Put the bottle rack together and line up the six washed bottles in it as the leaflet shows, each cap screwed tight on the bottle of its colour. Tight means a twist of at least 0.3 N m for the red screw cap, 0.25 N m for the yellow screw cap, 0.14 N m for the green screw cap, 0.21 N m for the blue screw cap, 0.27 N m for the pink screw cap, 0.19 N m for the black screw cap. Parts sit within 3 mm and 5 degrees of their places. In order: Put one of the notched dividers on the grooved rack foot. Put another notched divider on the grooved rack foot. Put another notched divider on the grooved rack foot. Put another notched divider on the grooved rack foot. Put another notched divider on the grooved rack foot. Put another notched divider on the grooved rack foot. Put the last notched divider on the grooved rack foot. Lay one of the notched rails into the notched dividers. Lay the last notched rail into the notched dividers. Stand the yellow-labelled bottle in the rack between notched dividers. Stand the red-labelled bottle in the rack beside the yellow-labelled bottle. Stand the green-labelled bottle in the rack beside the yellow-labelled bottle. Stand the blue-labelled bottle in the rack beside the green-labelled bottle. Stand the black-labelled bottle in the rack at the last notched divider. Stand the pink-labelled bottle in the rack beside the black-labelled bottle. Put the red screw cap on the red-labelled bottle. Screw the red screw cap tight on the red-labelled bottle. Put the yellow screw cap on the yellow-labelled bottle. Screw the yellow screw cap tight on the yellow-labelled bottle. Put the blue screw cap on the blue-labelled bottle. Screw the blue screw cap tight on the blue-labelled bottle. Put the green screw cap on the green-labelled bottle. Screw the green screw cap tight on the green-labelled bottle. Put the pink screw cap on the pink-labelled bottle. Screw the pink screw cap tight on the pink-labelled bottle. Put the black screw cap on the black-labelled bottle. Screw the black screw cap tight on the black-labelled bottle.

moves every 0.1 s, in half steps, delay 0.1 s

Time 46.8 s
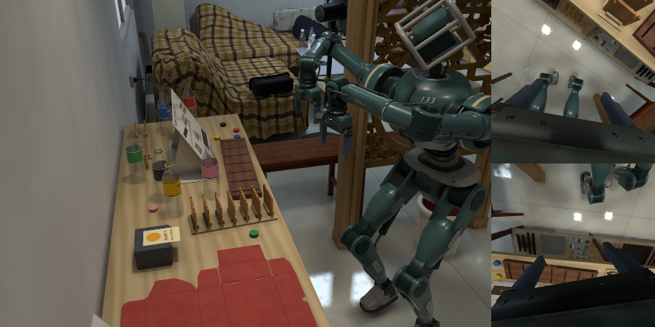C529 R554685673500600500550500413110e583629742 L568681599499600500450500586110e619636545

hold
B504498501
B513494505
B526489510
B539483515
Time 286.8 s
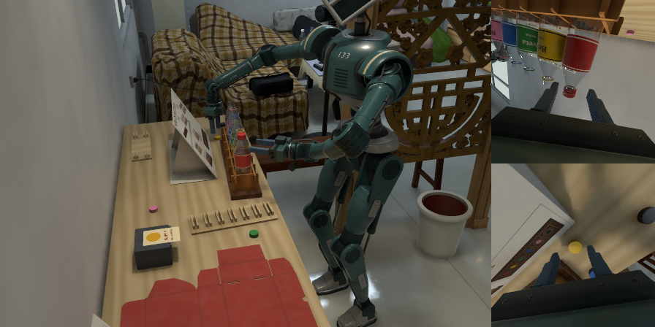C529 R455733754500600500533500594052e521648775 L499691631406500535465500406055e572650552

hold
hold
R504510502
R505522503
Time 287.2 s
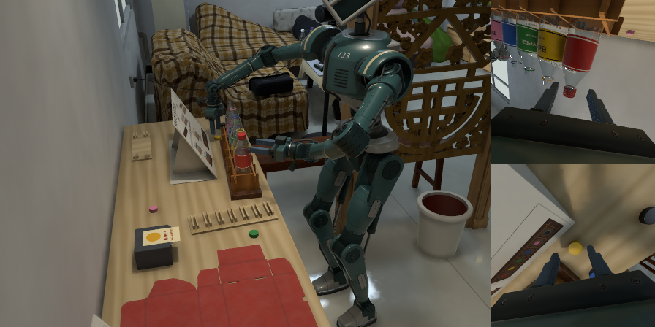C529 R455733755500600500533500594052e522648775 L499691631406500535465500406055e572650552

R507534502
R504538502
R501534502
R501526502
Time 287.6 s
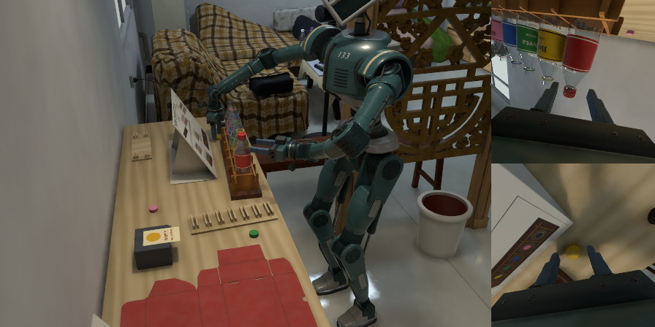C529 R456741755500600500533500594052e521652773 L499691631406500535465500406055e572650552

R502516499
hold
hold
R500500500500500500460
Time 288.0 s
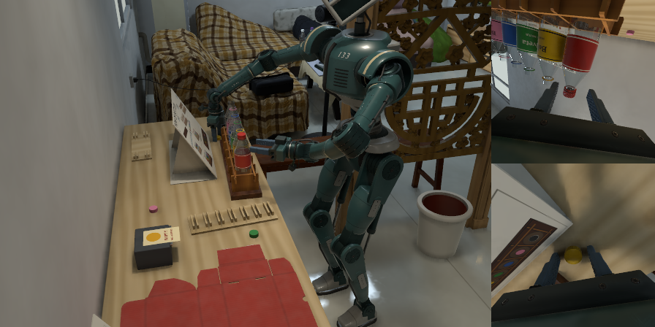C529 R456743755500600500533500594051e521653772 L499691631406500535465500406055e572650552

R500500500500500500460
R500500500500500500460
R500498500500500500463
hold
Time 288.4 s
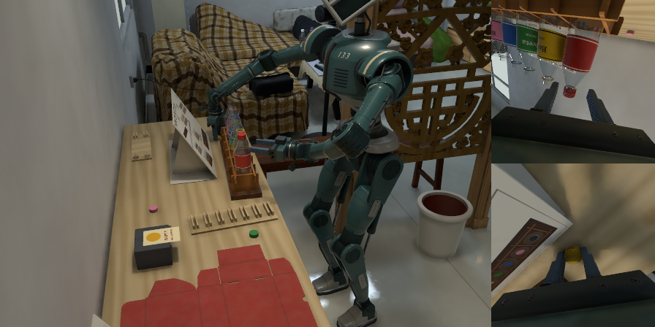C529 R456743755500600500533500594030e521653772 L499691631406500535465500406055e572650552

hold
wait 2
R500486500 L505500482
R500470500 L514500458
R498448501 L524500434
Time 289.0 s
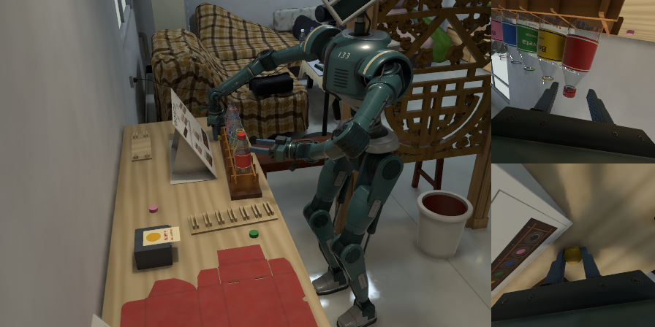C529 R456740755499600500533500594030e521651773 L500691627406500535465500406055e575649550

R500438500 L529500421e578484458
R500446500 L526500429e573486465
R502464499 L517500450
R500482500 L509500476
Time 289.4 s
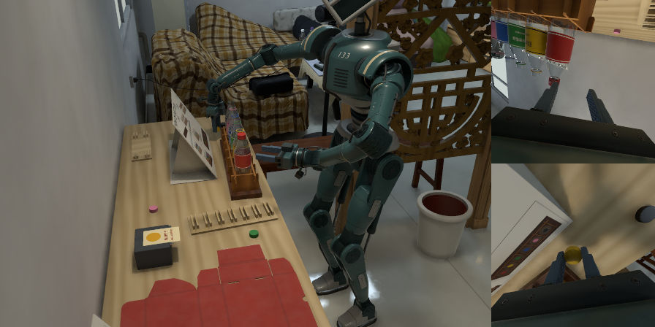C529 R456729755499600500533500594030e523646777 L506691614406500535465500406055e588646543

hold
hold
hold
B500500499
B496500490
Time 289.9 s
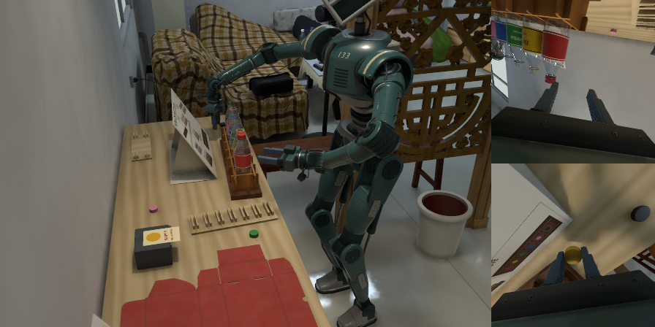C529 R456728755500600500533500594030e523646777 L506691613406500535465500406055e589645543

B489500474
B482501457
L501498502 B476502443
B473503435
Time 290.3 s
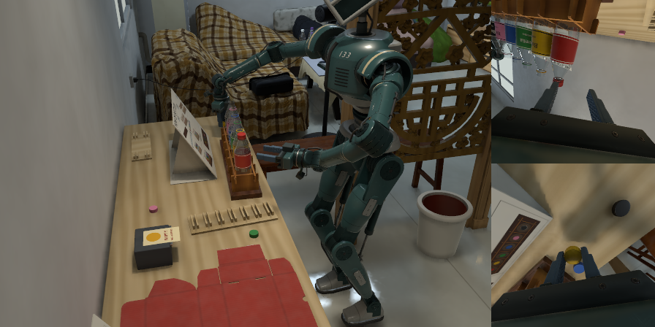C529 R473728773500600500543500590030e542646787 L506691626411500546454500411055e581645547

B472503434
B475502439
B479501450
B486501466
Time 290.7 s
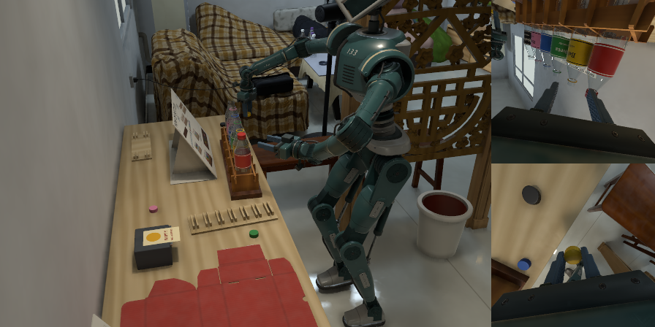C529 R504728797499600500559500581030e574646799 L510690647420500561439500420055e570645556

B494500485
hold
hold
L500500500
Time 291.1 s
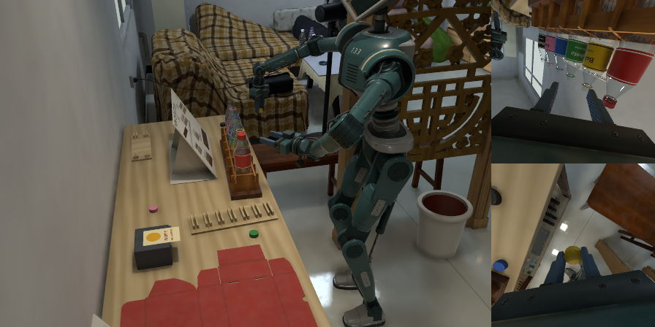C529 R508728800500600500561500579030e578646800 L510691650422500563437500422055e568646557

hold
hold
hold
R497490484500498500500 L491500505500492500500
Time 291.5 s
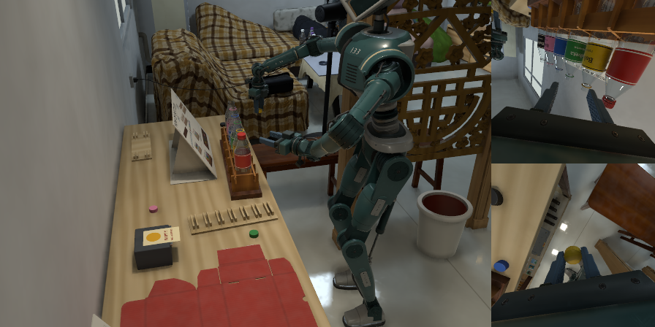C529 R508728800500600500561500579030e578646800 L511691649422500563437500422055e568645557

R495476464500492500500 L485500510500482500500
R491462441500476500500 L481502511500472500500
R491452423500458500500 L479502510500466500500
R490446410500440500500 L479502510500464500500
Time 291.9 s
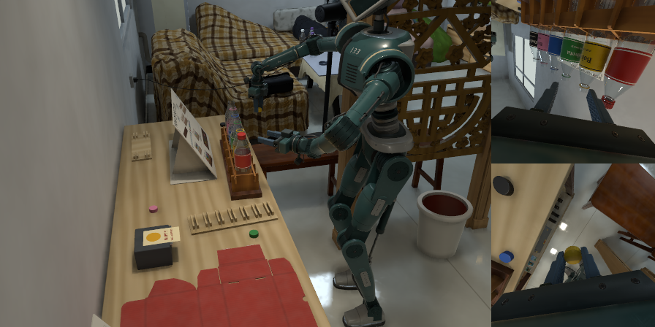C529 R507721789499600500547500588030e578644801 L507691652412500548452500412055e564651562

R492446403500426500500 L479502510500464500500
R492450400500420500500 L480502507500462500500e470538553
R494452399500420500500 L480502507500462500500
R497454399500420500500 L481502509498464501500
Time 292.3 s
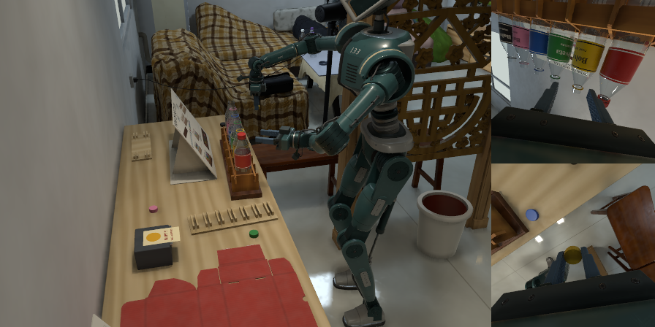C529 R505710768499600500492500600030e573643799 L503691653403500522478500403055e558659573

R498456398500420500500 L482502510500464500500
R500456397500418497500 L484502509500464500500
R500454397500418497500 L484502509500464500500
R501454398500420500500 L485502508500470500500
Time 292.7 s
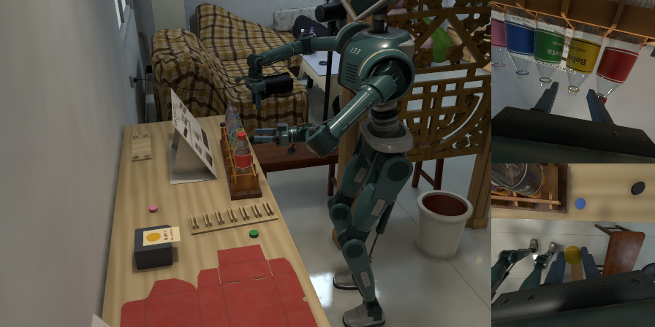C529 R505701749499600500443499582030e564642793 L499692655400500499501500400055e555668586

R502452400500420500500 L488500511500478500500
R502452400500420500500e446480454 L492500507500488500500
R500450399500420500500e445482447
R497452399500420500500e446480441
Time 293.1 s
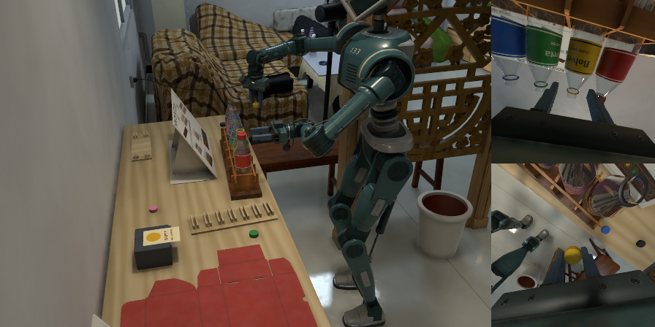C529 R505690725499600500405499530030e553639783 L497692657401500486514500401055e554671593

R494452399499420498500e445482431
R487454400499418498500
R478454399500418500500
R471456400500420500500
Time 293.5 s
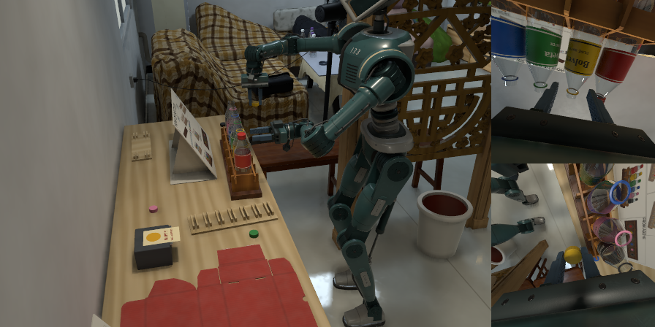C529 R502681707500600500402500478030e542635767 L497692657401500486514500401055e554671593

R464460401500420500500
R460466402499418498500
R458472401497418500500
R460480400498420501500
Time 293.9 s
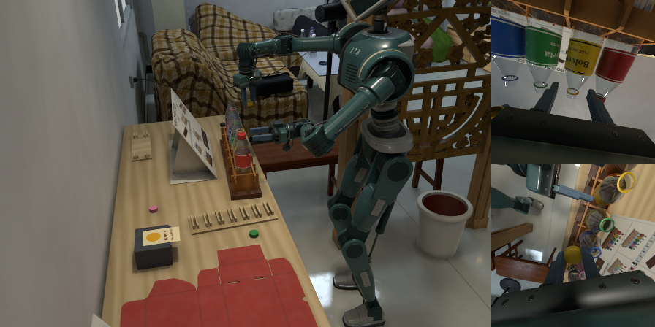C529 R493672683501600500437501423030e534629745 L497692657401500486514500401055e554671593

R464490398498426501500
R470502399498442501500
R475512405498462501500
R482516425500480503500
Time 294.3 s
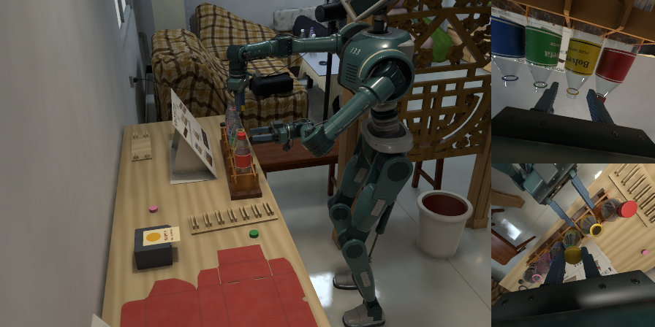C529 R487672665501600500472500404030e534626720 L497692657401500486514500401055e554671593

R491514450
R495508476498500501500
hold
hold
